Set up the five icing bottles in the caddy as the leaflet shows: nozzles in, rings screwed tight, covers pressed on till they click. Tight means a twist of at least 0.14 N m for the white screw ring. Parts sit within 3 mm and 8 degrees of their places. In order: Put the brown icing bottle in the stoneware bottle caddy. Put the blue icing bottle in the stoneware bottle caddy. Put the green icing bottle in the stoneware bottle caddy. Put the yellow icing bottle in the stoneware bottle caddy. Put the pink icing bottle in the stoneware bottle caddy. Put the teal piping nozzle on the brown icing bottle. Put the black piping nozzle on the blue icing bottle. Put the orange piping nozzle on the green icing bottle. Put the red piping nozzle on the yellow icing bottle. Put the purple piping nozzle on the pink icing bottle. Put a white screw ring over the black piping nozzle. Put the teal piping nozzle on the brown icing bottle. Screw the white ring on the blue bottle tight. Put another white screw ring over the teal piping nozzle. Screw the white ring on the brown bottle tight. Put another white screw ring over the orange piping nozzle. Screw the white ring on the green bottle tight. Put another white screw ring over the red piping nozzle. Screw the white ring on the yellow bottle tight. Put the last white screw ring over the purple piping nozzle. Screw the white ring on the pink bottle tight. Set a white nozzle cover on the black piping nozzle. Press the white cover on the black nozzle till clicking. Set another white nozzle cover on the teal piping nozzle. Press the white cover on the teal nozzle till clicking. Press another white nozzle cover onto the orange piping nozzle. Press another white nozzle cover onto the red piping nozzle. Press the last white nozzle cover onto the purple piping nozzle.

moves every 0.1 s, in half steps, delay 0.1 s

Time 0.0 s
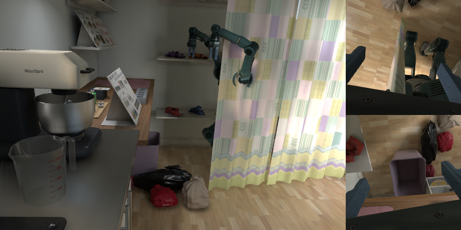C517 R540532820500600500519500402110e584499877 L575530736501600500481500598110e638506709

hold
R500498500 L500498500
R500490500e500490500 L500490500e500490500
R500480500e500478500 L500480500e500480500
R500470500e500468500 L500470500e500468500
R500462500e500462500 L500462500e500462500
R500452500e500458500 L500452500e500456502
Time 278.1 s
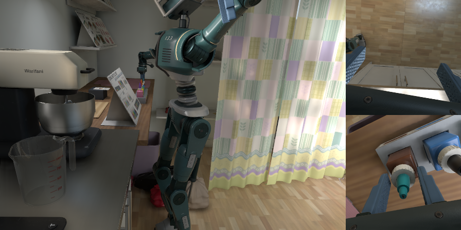C517 R439586770500600500488500401042e485519713 L538482432532595498492500400110e565453490

R498440497500496500500
R492432486500488500500
R476440465500470500500
R463458445500452500500
R453476432500440500500
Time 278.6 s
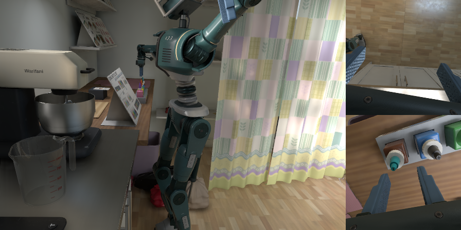C517 R435571765500600500503500400042e489514713 L538482432532595498492500400110e565453490

R449490425499434498500
R447498422499432498500
R447502422500430500500e491504500
R450508423500432500500e487504501
R452510422498432501500e482504501
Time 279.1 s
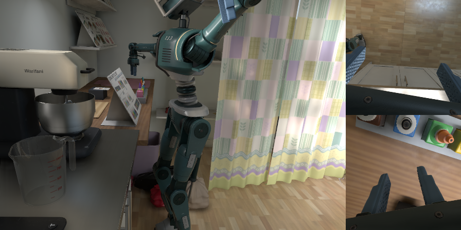C517 R422569746500600501560501420042e490512713 L538482432533595498492500400110e565452490

R452512422498432501500e478500501
R451514420498432501505e475498500
R454516421500432500500e466494501
R454516421500432500500e465496499
R455518420500432500500e460500497
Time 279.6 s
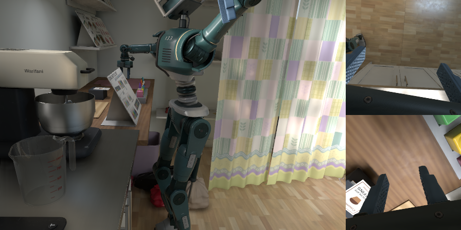C517 R409573725500600501596500470047e484512714 L538482432532595498492500400110e565453490

R455520420500432500500
R455520420500432500500
R457522419499432498500
R457522419498432501500
R457522419498432501500
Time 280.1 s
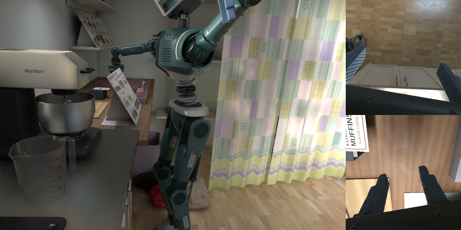C517 R397579704501600501595499532047e471510712 L538482432532595498492500400110e565452490

R459524418500432500500
R459524418500432500500
R461526417500432500500
R462526418498432501500
R462526418498432501500
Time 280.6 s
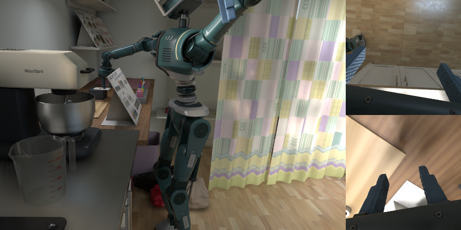C517 R386585682500600501557499582047e454508707 L538482432532595498492500400110e565452490

R462526418500432500500
R462528416500432500500
R461530414500432500500e432500451
R464530415498432501500e432500444
R462528416498432501500
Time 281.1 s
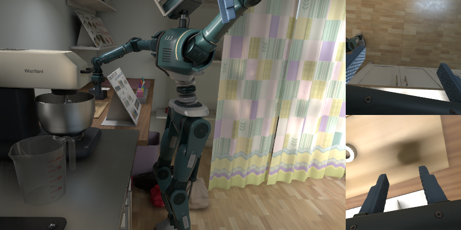C517 R375593660501600501499499600047e436509696 L538482432532595498492500400110e565452490

R466530418500434500500
R469532423501438502500
R476528436499448503500
R481524449498458501500
R486518467500474500500
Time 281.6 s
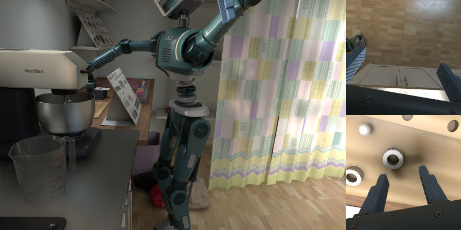C517 R367600642500600501450500587047e422512681 L538482432533595498492500400110e565452490

R491514480500486500500
R498508492500494500500
hold
hold
hold
R499514498498500501500
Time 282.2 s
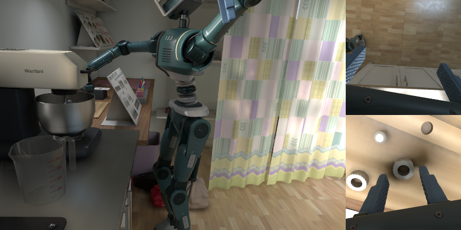C517 R366603637500600501438500579047e419514676 L538482432532595498492500400110e565452490

R499528498
R499532498
R498524501
R499514498
R500506500
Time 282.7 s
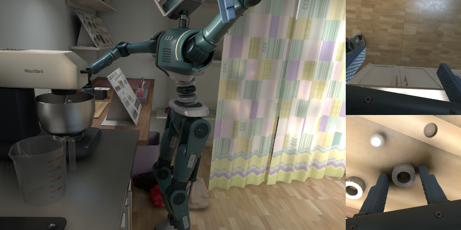C517 R365609637500600500438500579047e418516675 L538482432532595498492500400110e565452490

hold
R499500503500500500475
hold
R500500500
hold
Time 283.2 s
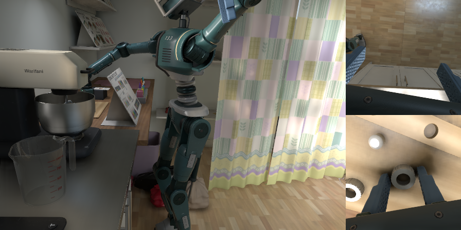C517 R365609637500600500438500579038e418517674 L538482432532595498492500400110e565452490

hold
hold
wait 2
R501484506500498500500
R507466517500494500500
R513454541500484500500
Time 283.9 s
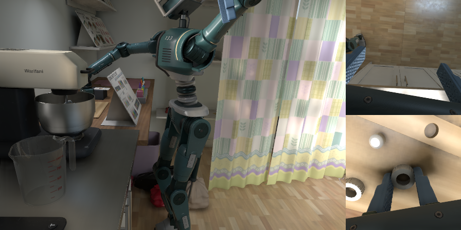C517 R365608637500600500438500578032e419516675 L538482432532595498492500400110e565452490

R523450565500474500500
R530452582500466500500
R535456588500464500500
R539462591500462500500
R542464591502462499500
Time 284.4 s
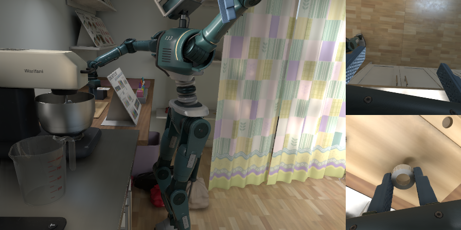C517 R372596654499600500421500562032e430510691 L538482432532595498493500400110e565452490

R543466590502460499500
R545468589500460500500
R550470589500460500500
R551470588500460500500
R553472587502460499500
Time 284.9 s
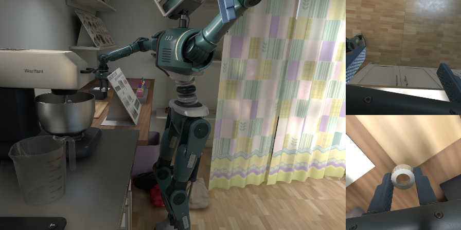C517 R384587678499600500405499530032e450508705 L538482432532595498493500400110e565452490

R557472585502460499500
R559474582502460499500e583510522
R561476581500460500500e586516519
R563478580499458498500
R567478579499458498500
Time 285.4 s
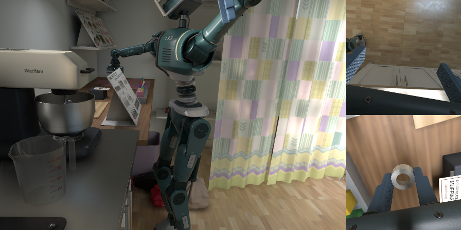C517 R399580700499600500400499494032e472510713 L538482432532595498492500400110e565452490

R569478578502458499500
R571480577502460499500e578506500
R573480574502460499500e571506497
R575482573500460500500e570504493
R575486568500460500500e566496491
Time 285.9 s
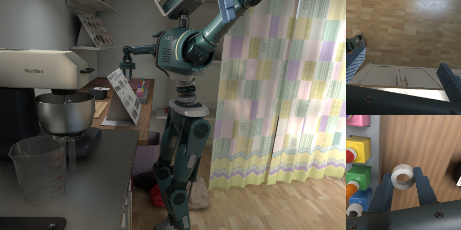C517 R418574720500600500409500458032e493512713 L538482432532595498492500400110e565453490

R572490563502462499500e556500489
R563494552502468499500
R550498541500474500500
R536504528500482500500
R520508516500490500500
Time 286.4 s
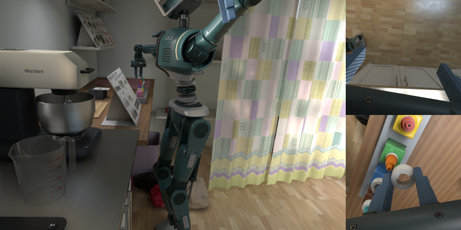C517 R436572735500600500427500432032e507511711 L538482432532595498493500400110e565452490

R508506507
hold
R500500500
hold
R500502500
R504508495
R509514491
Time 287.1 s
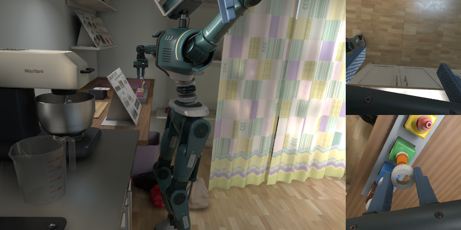C517 R439573737500600500430500429032e508511710 L538482432532595498492500400110e565452490

R508524493
R503530498
R500532500e496516500
R500532500
R500530500
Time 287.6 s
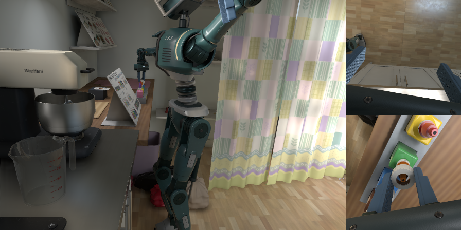C517 R440579736500600500430500429032e509513710 L538482432532595498492500400110e565452490

R500526500
R500520500
R502514499
hold
hold
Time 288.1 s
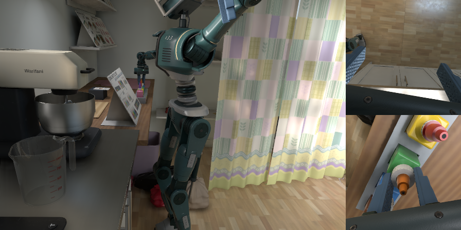C517 R440585736500600500430500429032e508514710 L538482432532595498492500400110e565452490

hold
R498504501500546500500e502506499
R498502501500592500500
R500502500498612501500e505512497
R500502500499614503500
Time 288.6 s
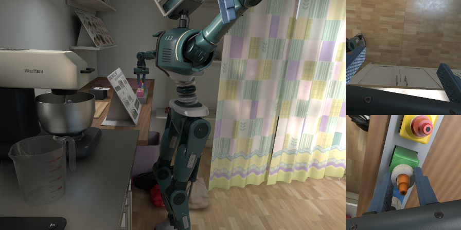C517 R440585736501600500411501454032e508515710 L538482432532595498492500400110e565453490

R500502500501616502500e505510497
R500502500500616500500e505512497
R498502501498614501500
R498502501499612503500e503516496
R500502500501614502500
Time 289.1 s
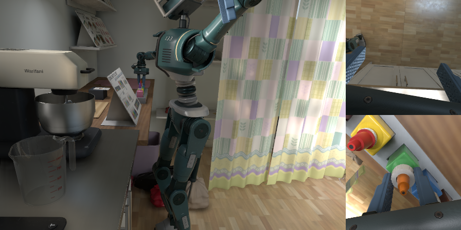C517 R440585736501600500415501553032e509517709 L538482432532595498492500400110e564453490

R500502500501614502500e503516496
R498502501500616500500
R498502501500616500500e501516497
R498502501501614502500
R498502501501614502500e504518495
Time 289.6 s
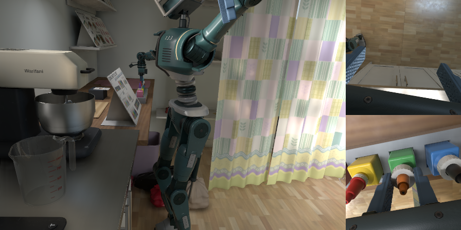C517 R440585736501600499502501600032e509520709 L538482432532595498493500400110e565452490

R498502501500614500500
R498502501500616500500e500518496
R498502501500614500500
R498502501500614500500e502520495
R498502501500614500500
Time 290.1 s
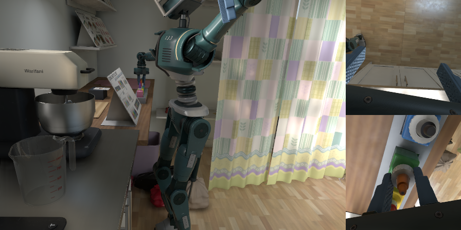C517 R440586735500600500587500549032e509524708 L538482432532595498492500400110e565452490

R498502501500614500500e499524494
R498502501500612500500
R498502501500614500500e496526493
R498502501500614500500
R498502501501614502500e498526492
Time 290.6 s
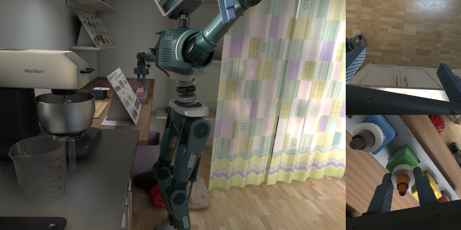C517 R440586735500600500587500451032e509529706 L538482432532595498492500400110e565452490

R499502503501616502500
R499500503498612501500e495528491
R499500503498588501500
R498500501501560502500
R498500501501530502500
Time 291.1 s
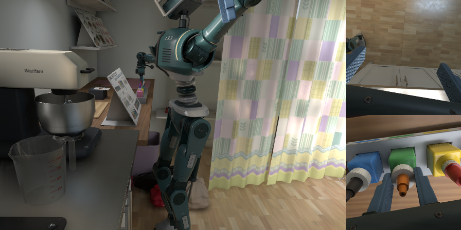C517 R440586736500600499509499400032e508535705 L538482432532595498492500400110e565453490

R498500501501510502500
hold
hold
R498500501501496502510
R498498501501486502500
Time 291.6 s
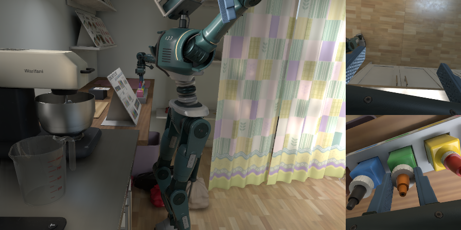C517 R440586736500600500495500400032e508536704 L538482432532595498492500400110e565452490

R498498501501450502500e503494501
R502500499500412500500
R502502499500392500500e506478506
R500500500502384499500
R500500500500382500500e504478507
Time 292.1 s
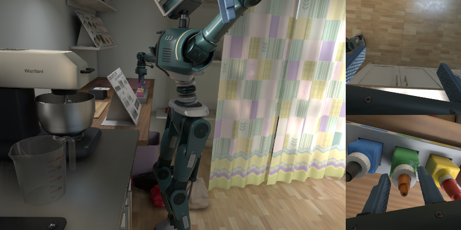C517 R440586736500600500557500418042e509533705 L538482432532595498492500400110e565452490

R502500499500382500500
R502500499501382502500e505482504
R502500499500382500500
R500502500500382500500e500484504
R500500500500382500500
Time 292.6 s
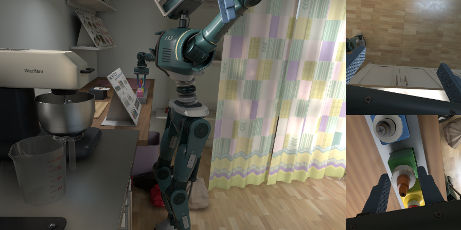C517 R440586736500600500599500510042e509526707 L538482432532595498492500400110e565452490

R500500500501382502500e502484503
R500500500501382502500e499488503
R500500500501380502500
R501500502502380499500e497486504
R500500500502382499500
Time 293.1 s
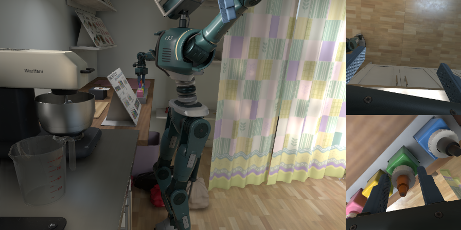C517 R440586736500600500538500592042e509522708 L538482432532595498492500400110e565452490

R500500500500382500500e499488503
R500500500500382500500
R500500500500382500500e501488502
R500500500500382500500e498494501
R500500500500382500500
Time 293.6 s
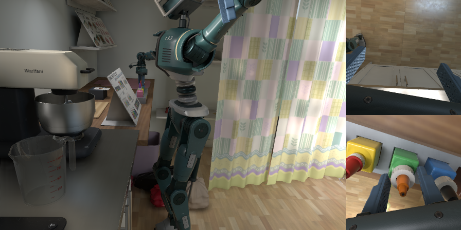C517 R440586736500600500437500578042e509518709 L538482432532595498492500400110e565452490

R500500500500382500500e501488502
R500500500500382500500
R500500500500382500500e498496501
R500500500501384502500
R500500500501382502500e498496501
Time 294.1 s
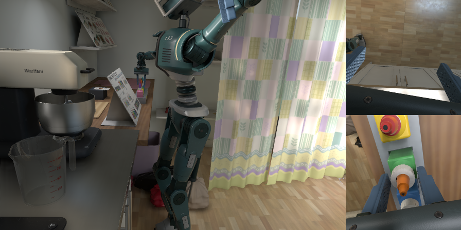C517 R440586736500600500400500492042e509516710 L538482432532595498492500400110e565452490

R502500499500386500500
R500500500500414500500
R500500500500446500480e498498501
R500500500500474500500
R500500500
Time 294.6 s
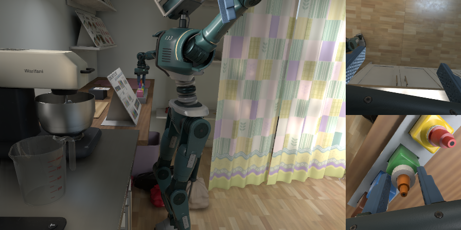C517 R440586736500600500442500419037e508514710 L538482432532595498492500400110e565452490

hold
hold
hold
R500500500500546500500
R500500500500590500500e502506499
R500500500500608500500
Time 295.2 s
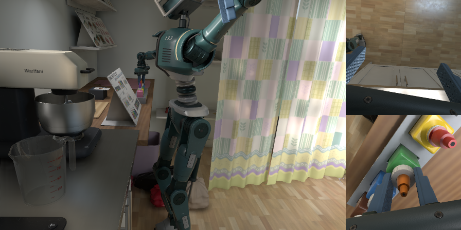C517 R440586736500600500434500425032e509514710 L538482432532595498492500400110e565452490

R500500500500608500500e503510498
R500500500500610500500e499514498
R500500500500610500500
R500502500500610500500e503506498
R500500500500608500500e503510498
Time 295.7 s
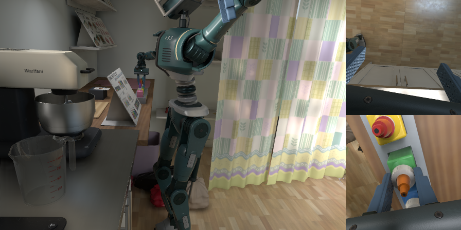C517 R440586736500600500401500514032e509516709 L538482432532595498492500400110e565452490

R498500501498608501500
R498500501498610501500e501512497
R498500501500610500500
R497502499501610502500e503516496
R497502499501610502500
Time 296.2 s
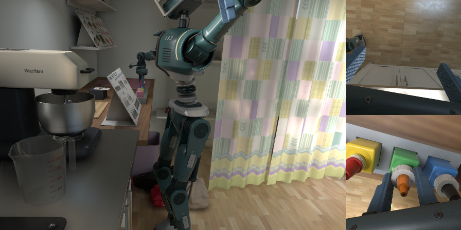C517 R440586736501600500458501591032e509518709 L538482432532595498492500400110e565452490

R498500501501610502500e504518495
R498500501499608503500
R498500501499608503500e503516496
R497500499500610500500e500520496
R497500499500610500500
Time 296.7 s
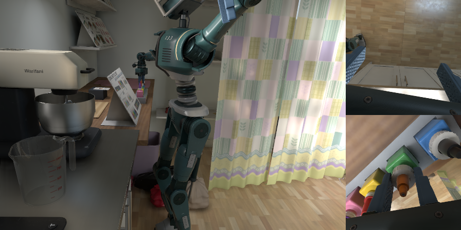C517 R440586736500600500552500585032e509522708 L538482432532595498492500400110e565452490

R500500500501610502500e504514495
R500500500499610503500e502520495
R498500501499610503500
R498500501501610502500e502518495
R498500501501610502500
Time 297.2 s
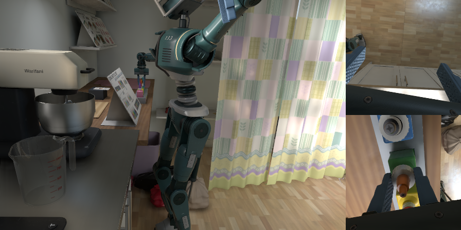C517 R441586736501600500600499503032e509526707 L538482432532595498492500400110e565452490

R498500501501608502500e499522494
R498500501501610502500e498526492
R498500501501610502500
R499500503501608502500e498524492
R499500503501604502500
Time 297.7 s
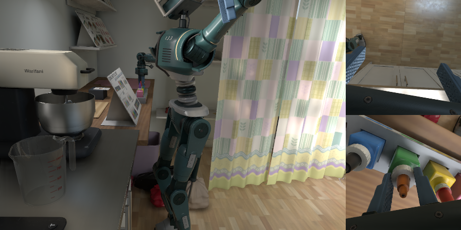C517 R440586735501600500557499418032e509532706 L538482432532595498492500400110e565452490

R499498503501586502500e498522492
R499498503501560502500
R499498503503532501500
hold
hold
